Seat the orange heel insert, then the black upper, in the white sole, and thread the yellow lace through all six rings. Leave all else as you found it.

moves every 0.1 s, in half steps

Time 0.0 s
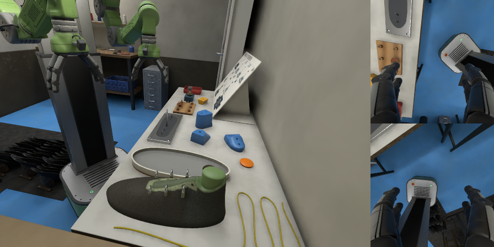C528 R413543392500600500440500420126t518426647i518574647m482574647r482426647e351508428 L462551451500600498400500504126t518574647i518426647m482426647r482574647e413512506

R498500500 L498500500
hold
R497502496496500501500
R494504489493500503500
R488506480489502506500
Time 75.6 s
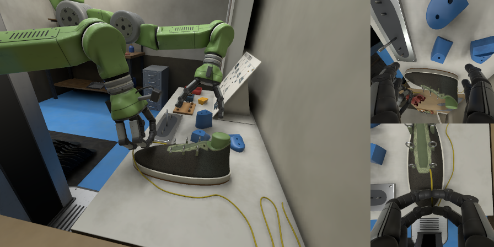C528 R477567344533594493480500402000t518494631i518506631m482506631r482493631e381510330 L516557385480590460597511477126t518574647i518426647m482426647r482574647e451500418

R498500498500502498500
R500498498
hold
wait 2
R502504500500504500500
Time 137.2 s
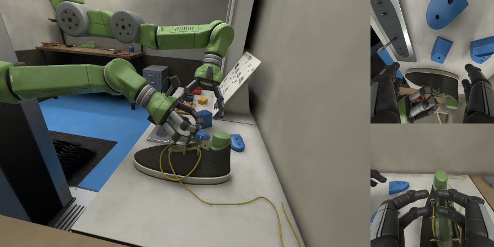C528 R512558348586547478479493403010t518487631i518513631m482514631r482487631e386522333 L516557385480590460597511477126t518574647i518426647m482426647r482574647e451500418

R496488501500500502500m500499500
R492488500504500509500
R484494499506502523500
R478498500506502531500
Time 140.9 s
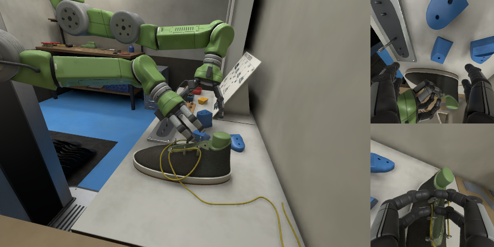C528 R513562348569554452482449416007t518488630i518511630m482511630r482489630e402516343 L516557385480590460597511477126t518574647i518426647m482426647r482574647e451500418

hold
Ri500501500
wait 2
R496498499t500503500i500497500m500497500r500502500
Rt500505500i500495500m500495500r500505500
R496500501t500505500m500495500
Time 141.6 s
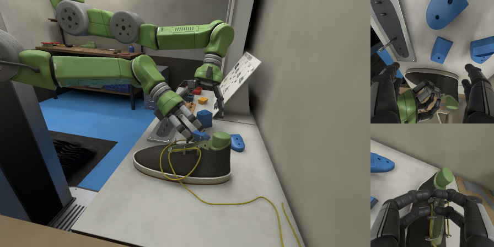C528 R513561348569554452482449416003t518491630i518509631m482510631r482490630e401516343 L516557385480590460597511477126t518574647i518426647m482426647r482574647e451500418

Rt500504500i500495500m500495500r500505500
R498498498502500498500t500504500i500495500m500495500r500505500
R497494496509498492500t500501500i500499500m500499500r500501500
R495492497518498488500t500502499i500496498m500496498r500504498
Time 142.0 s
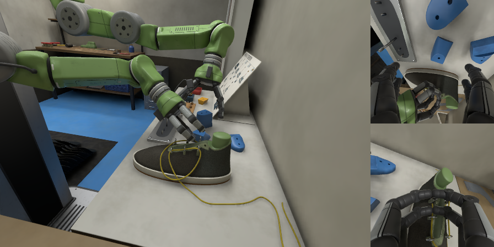C528 R513561348571554455481453414000t518493631i518507631m482507631r482493631e400516342 L516558385480590460597511477126t518574647i518426647m482426647r482574647e451500418

R493490495527496483500t500504497i500492495m500492495r500508495
R493486493532496477500t500507496i500488493m500488493r500511493
R493488493534496475500
R495486495534494475500t500506496i500490494
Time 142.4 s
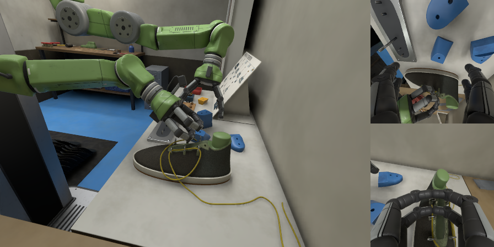C528 R512559348580551469478477405000t518494630i518505630m482506631r482493631e392519337 L515557385480590460597511477126t518574647i518426647m482426647r482574647e451500418

R495490495531494480500
R495492497523496483500
R498494498512498490500
R498496498
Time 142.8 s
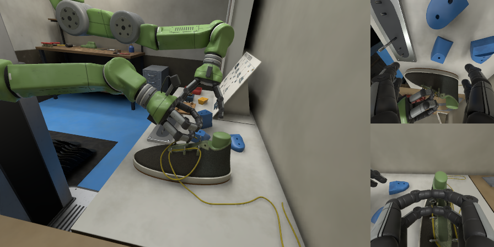C528 R512557348586547479479493402000t518494630i518505630m482506631r482493631e386521333 L516557385480590460597511477126t518574647i518426647m482426647r482574647e451500418

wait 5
Rm500489493
Rt500503497i500494496m500493495r500507495
Rt500497499i500502499m500501498r500500498
Rt500494500i500507500m500506499r500494499
Rt500494501i500507501m500507500r500493500
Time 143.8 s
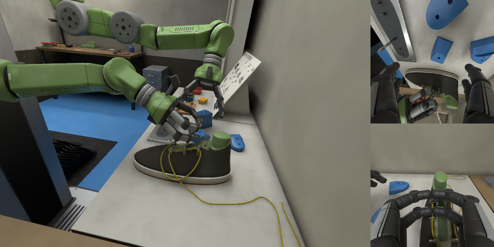C528 R512557347586547478479493402000t518491629i518507630m482508630r482492629e386521333 L516557385480590460597511477126t518574647i518426647m482426647r482574647e451500418

Ri500506501
Rr500497501
Rm500501500
hold
R496494501500500502500
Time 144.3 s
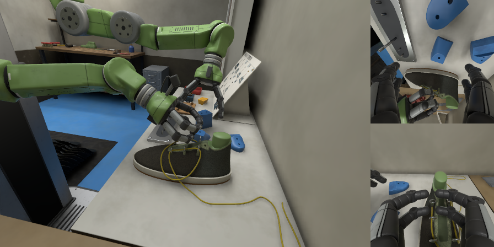C528 R512557347586547478479493402010t518487631i518513631m482513631r482487631e386521333 L516557385480590460597511477126t518574647i518426647m482426647r482574647e451500418

R494490501501502506500
R486492501505502517500
R480496502507502527500
R478498504506502531500
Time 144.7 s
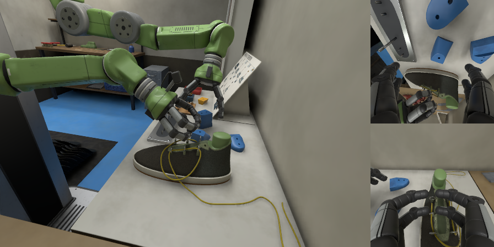C528 R509556348580557479479493402010t518487631i518513631m482513631r482487631e387518333 L516557385480590460597511477126t518574647i518426647m482426647r482574647e451500418

R483500505505502527500
R489500504503500516500
R494498501
hold
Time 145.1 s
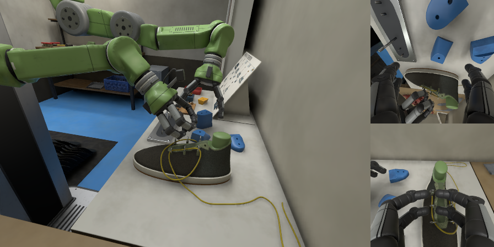C528 R507557349572567480480493402010t518487631i518513631m482513631r482487631e389515334 L516558385480590460597511477126t518574647i518426647m482426647r482574647e451500418

hold
R498500502486500501500
R500502508470500504500
R499504515456500504500
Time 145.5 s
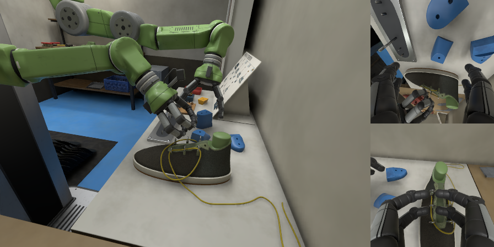C528 R507557349571566476480486403010t518487631i518513631m482513631r482487631e391515336 L515557385480590461597511477126t518574647i518426647m482426647r482574647e451500418

R501502516450498504500
R512500510460498504500
R523502502476500503500
R523508494
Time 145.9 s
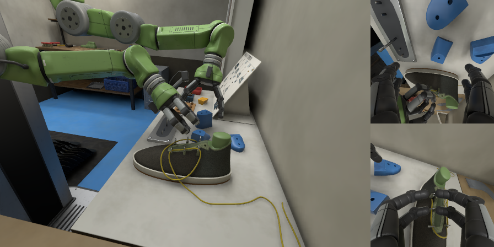C528 R510557351570557457481456412010t518487631i518513631m482513631r482487631e398515342 L516557385480590460597511477126t518574647i518426647m482426647r482574647e451500418

R514514489
R504518489
R498516490t500503500i500497500m500497500r500503500
Rt500505500i500495500m500495500r500505500
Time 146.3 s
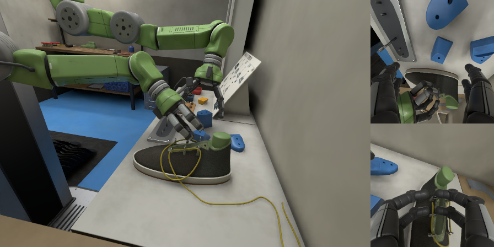C528 R512561349570557456481455413009t518488631i518513631m482513631r482487631e400516342 L516557385480590460597511477126t518574647i518426647m482426647r482574647e451500418

Rt500505500i500495500m500498500r500505500
Rt500504500i500495500m500501500r500505500
Rt500504500i500495500r500505500
Rt500501500i500498500m500499500r500502500
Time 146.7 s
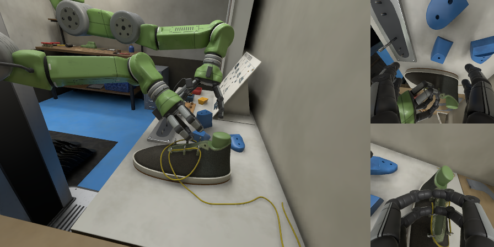C528 R512561349570557456481455412000t518493631i518507631m482512631r482493631e399516342 L516557385480590460597511477126t518574647i518426647m482426647r482574647e451500418

Rt500501499i500496498m500494498r500504498
Rt500501498i500496497
R500498498
Rt500500499i500499499m500498499r500500499
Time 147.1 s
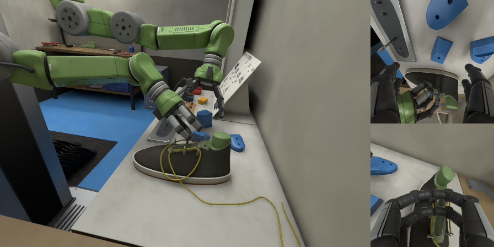C528 R512561349570557456481455412000t518493630i518506630m482509630r482495630e400516342 L516557385480590460597511477126t518574647i518426647m482426647r482574647e451500418

Rt500497500i500504500m500501500r500496500
Rt500494500i500507500m500504500r500493500
Rr500493500
Rm500504500
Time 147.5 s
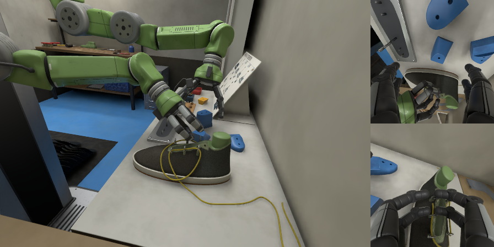C528 R512561349570557456481455412007t518488630i518511630m482512630r482489630e400516342 L516557385480590460597511477126t518574647i518426647m482426647r482574647e451500418

Rm500502500
R498500498
R496500499t500504500i500497500m500497500r500502500
Rt500505500i500495500m500495500r500504500
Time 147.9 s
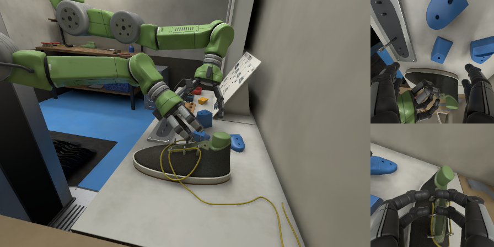C528 R512562349570557456481455412006t518489630i518512630m482513631r482488630e400516342 L516557385480590460597511477126t518574647i518426647m482426647r482574647e451500418

Rt500505500
Rt500504501i500495500m500495500r500504501
Ri500495500m500494499r500504500
Rt500503500m500494499r500505500
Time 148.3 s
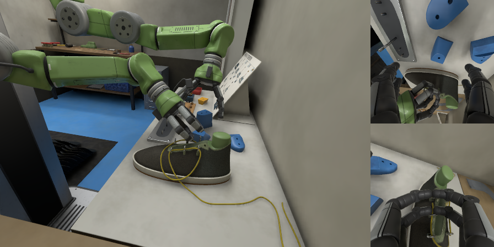C528 R512561349570557456481455412000t518493631i518507631m482508631r482492631e399516342 L516557385480590460597511477126t518574647i518426647m482426647r482574647e451500418

R496498501502500498500t500500499i500498499m500497498r500502499
R496494499510498490500t500502498i500496497m500496497r500503498
R493490497521496484500t500505496i500492495m500493495r500506496
R491486494532496476500t500508495i500489493m500489493r500510494
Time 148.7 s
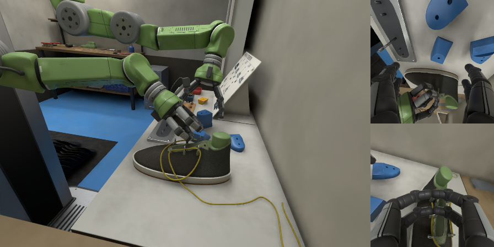C528 R512560349575555463480466408000t518494630i518505630m482507631r482494630e396518339 L516558385480590460597511477126t518574647i518426647m482426647r482574647e451500418

R490482492537496470500
R490482492535494471500
R493484495528496476500
R495490497516498487500
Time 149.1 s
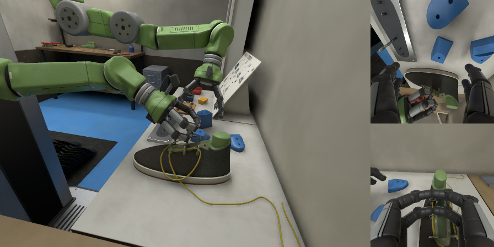C528 R511557348585548478479492403000t518494630i518505630m482507630r482494630e386521333 L515557385480590460597511477126t518574647i518426647m482426647r482574647e451500418

hold
hold
hold
hold
hold
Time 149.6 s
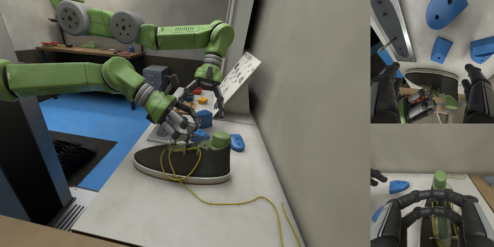C528 R511557348585547478479493402000t518494630i518505630m482507630r482494630e385521333 L516558385480590460597511477126t518574647i518426647m482426647r482574647e451500418

R498502498501500506500
R500506498502500512500
R502508498505500515500
R500508498505500515500
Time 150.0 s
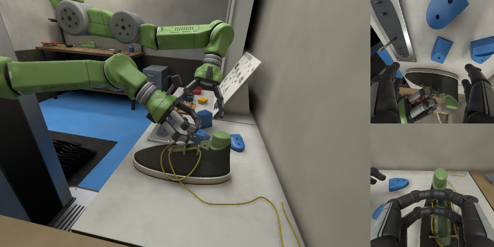C528 R511559348582553479479493402000t518494630i518505630m482507630r482494630e387520333 L516557385480590460597511477126t518574647i518426647m482426647r482574647e451500418

R500504498502500510500
hold
hold
hold
R498498498
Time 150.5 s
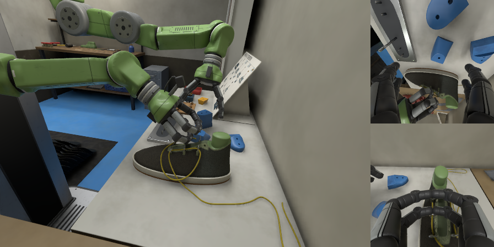C528 R511559347579557479480493402000t518494630i518505630m482507630r482494630e389519334 L515557385480590460597511477126t518574647i518426647m482426647r482574647e451500418

R502496498
R506496499
R510496498
R511498496
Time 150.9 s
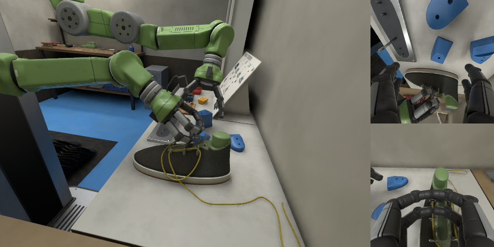C528 R513559347579557479480493402000t518494630i518505630m482507630r482494630e390518334 L516557385480590460597511477126t518574647i518426647m482426647r482574647e451500418

R509498496i500490494
R506498499t500503497i500494496m500493495r500506496
Rt500497500i500502499m500500499r500499499
Rt500493500i500507500m500505500r500494500
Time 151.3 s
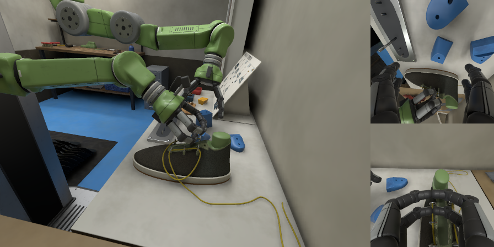C528 R514559347579557479480493402000t518493630i518506630m482507630r482493630e391518334 L516557385480590460597511477126t518574647i518426647m482426647r482574647e451500418

Rt500494501i500507501m500506500r500493501
Rm500506501
hold
Rm500501500r500499500
R498498498498500500500i500501500
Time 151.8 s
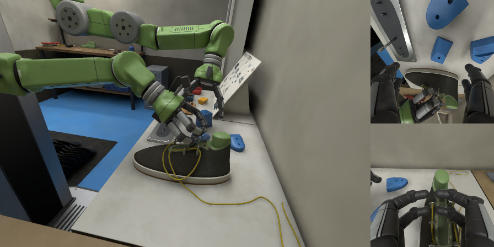C528 R514559347579557479480493402009t518487631i518512631m482513631r482487631e391518334 L516557385480590460597511477126t518574647i518426647m482426647r482574647e451500418

R496500501489500504500
R493502505475500509500
R493504507469502510500
R493506507467502510500
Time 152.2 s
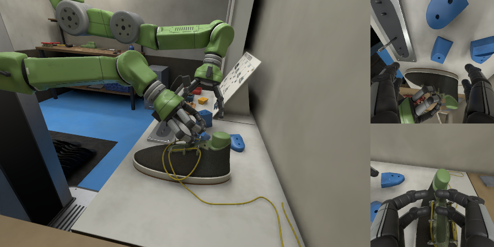C528 R514559347577557471480478405010t518487631i518513631m482513631r482487630e394518337 L516557385480590461597511477126t518574647i518426647m482426647r482574647e451500418

R493506507467502510500
R491504506467502510500
R491506506469502510500
R493506505471502510500
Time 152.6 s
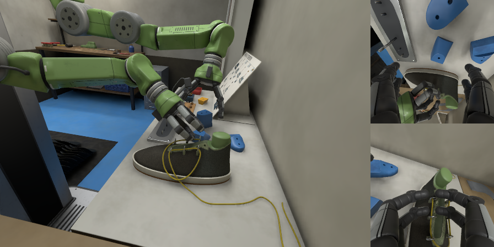C528 R512561348572554457482455413010t518487631i518513631m482513631r482487630e398517341 L516557385480590460597511477126t518574647i518426647m482426647r482574647e451500418

R494502503481502506500
hold
R498498498
Rt501503500i500497500m500497500r500503500
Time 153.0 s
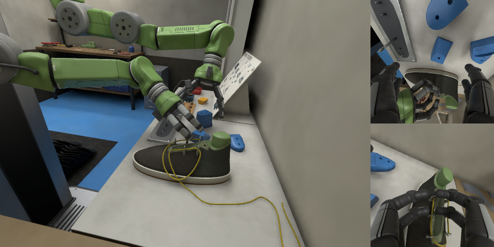C528 R512561349570552451482447417010t518487631i518513631m482513631r482487630e400517343 L516558385480590460597511477126t518574647i518426647m482426647r482574647e451500418

Rt501505500i500495500m500495500r500505500
Rt500505500i500495500m500495500
Rt500504500i500495500m500495500r500505500
R500498498t500504500i500495500m500495500r500505500
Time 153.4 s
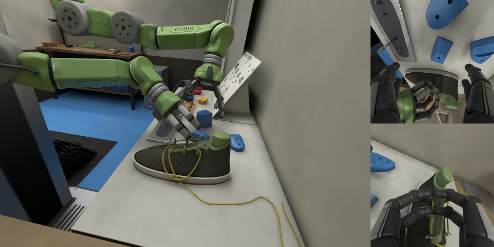C528 R512561349570552451482447417000t518493631i518508631m482509631r482491631e400517343 L516557385480590460597511477126t518574647i518426647m482426647r482574647e451500418

R507496497t500500499i500498499m500498499r500502499
R515492495t500501498i500497498m500497498r500503498
R513492495t500499498i500499498m500500498r500500498
Rt500497500i500503500m500503500r500497500
